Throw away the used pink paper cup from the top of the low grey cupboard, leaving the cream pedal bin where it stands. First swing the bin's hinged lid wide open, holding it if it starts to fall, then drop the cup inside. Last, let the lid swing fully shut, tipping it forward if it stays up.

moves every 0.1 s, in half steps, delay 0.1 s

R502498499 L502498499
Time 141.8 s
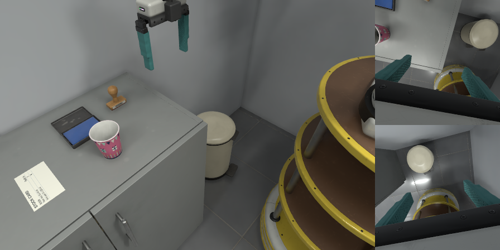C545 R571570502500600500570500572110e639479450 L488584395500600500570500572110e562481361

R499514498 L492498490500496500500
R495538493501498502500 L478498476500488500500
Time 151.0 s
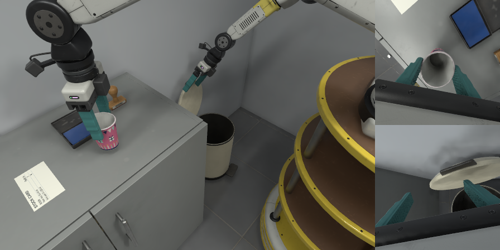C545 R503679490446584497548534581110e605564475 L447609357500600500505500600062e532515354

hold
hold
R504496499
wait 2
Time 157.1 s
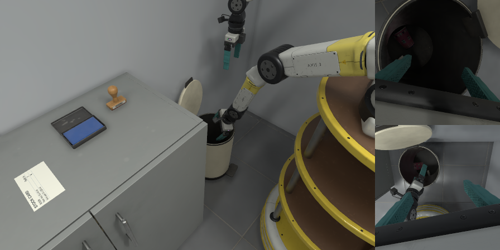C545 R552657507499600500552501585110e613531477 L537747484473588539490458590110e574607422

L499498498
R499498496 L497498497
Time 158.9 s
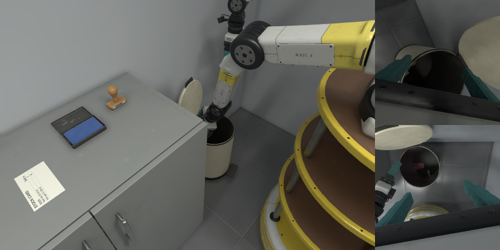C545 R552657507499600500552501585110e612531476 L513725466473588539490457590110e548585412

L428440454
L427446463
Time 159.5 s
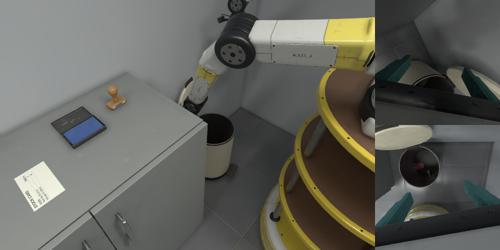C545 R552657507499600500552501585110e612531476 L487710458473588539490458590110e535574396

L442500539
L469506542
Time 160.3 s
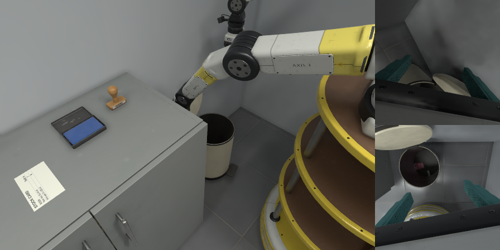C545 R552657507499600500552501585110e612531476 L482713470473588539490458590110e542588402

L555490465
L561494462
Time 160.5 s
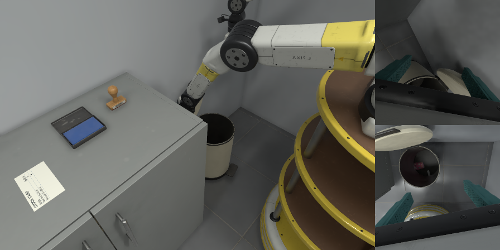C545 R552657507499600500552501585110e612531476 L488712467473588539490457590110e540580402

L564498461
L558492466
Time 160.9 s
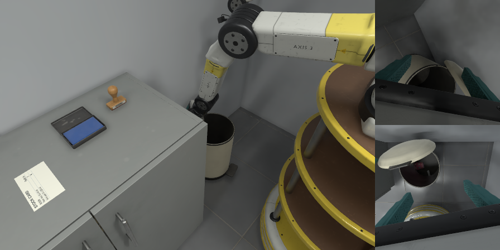C545 R552657507499600500552501585110e612531476 L501710459473588539490457590110e538570402

L530434476
L525414476e500410500
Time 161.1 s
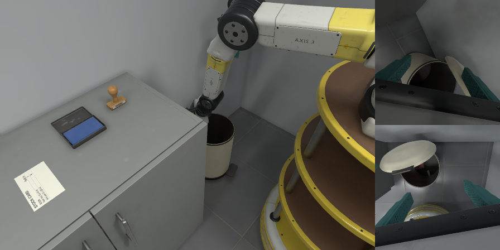C545 R552657507499600500552501585110e612531476 L504705456473588539490457590110e537564402

L527404475
L527402475
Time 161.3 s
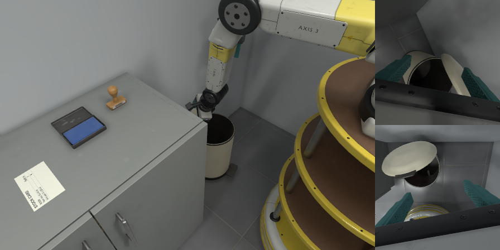C545 R552657507500600500552501585110e612531476 L507695454473588539490457590110e537554402

L525408476
L520424480
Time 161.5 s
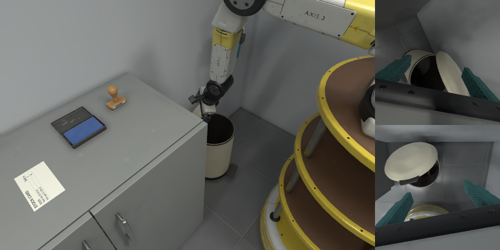C545 R552657507500600500552501585110e612531476 L510685451473588539490457590110e538543401

L514446486
L508472493
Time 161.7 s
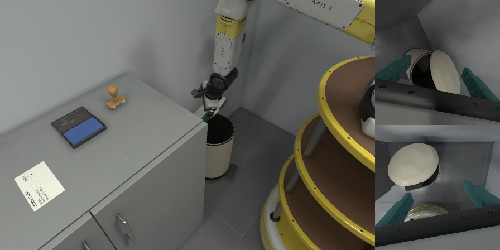C545 R552657507499600500552501585110e612531476 L512677449473588539490457590110e539534399

hold
hold
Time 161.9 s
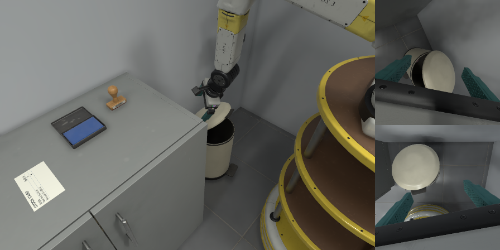C545 R552657507499600500552501585110e612531476 L513675449473588539490457590110e540530398

hold
hold
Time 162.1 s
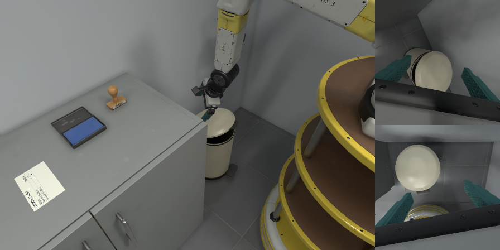C545 R552657507499600500552501585110e612531476 L513675449473588539490458590110e540530398

hold
hold
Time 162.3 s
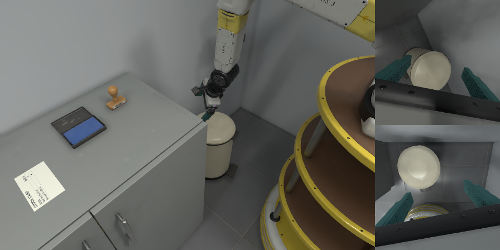C545 R552657507499600500552501585110e612531476 L513675449473588539490458590110e540530398

hold
hold
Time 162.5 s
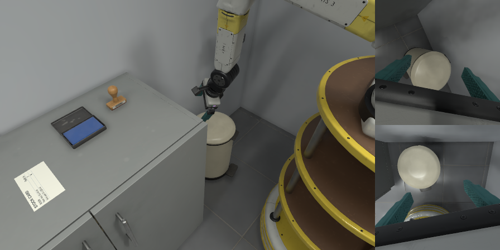C545 R552657507499600500552501585110e612531476 L513675449473588539490458590110e540530398

hold
hold
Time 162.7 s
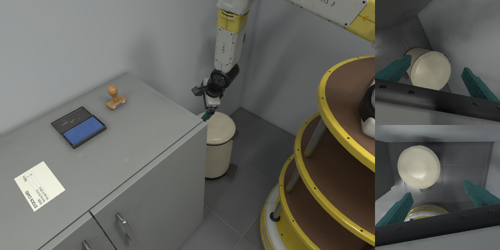C545 R552657507499600500552501585110e612531476 L513675449473588539490458590110e540530398

hold
hold
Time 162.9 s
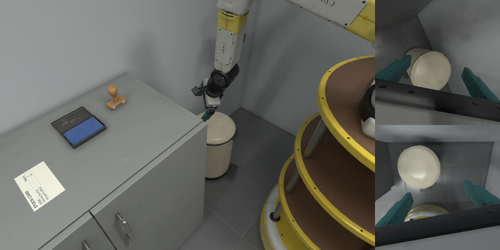C545 R552657507499600500552501585110e612531476 L513675449473588539490458590110e540530398

hold
hold
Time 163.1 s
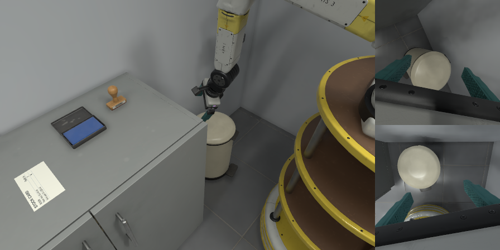C545 R552657507499600500552501585110e612531476 L513675449473588539490458590110e540530398

done
